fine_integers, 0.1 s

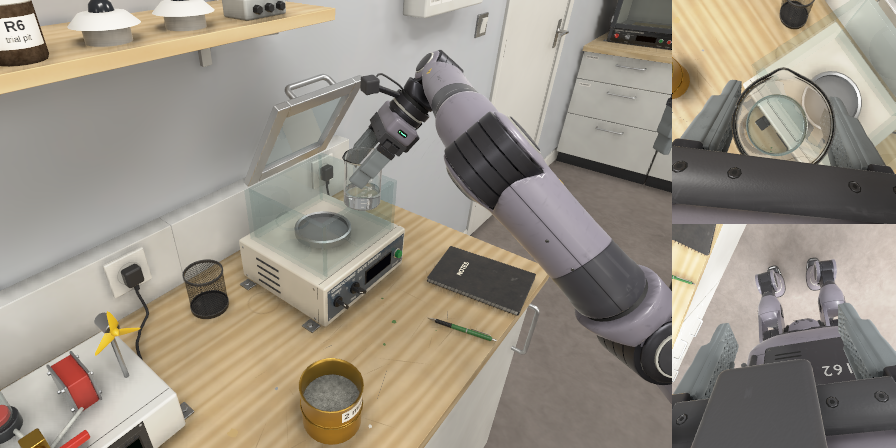R 340 28 395, 0 0 -100, 0 -100 0, 94. L 427 570 330, 0 63 -78, 100 1 0, 73. Camera -318 659 708, 83 -6 -55, -7 -100 -1
34007,2775,39528,-31414,11,-18,9400,42674,57010,33040,-18200,-18344,-6454,7330

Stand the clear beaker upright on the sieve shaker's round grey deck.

34025,2771,39522,-31412,10,0,9400,46689,58681,33117,-18239,-18272,-6605,6578
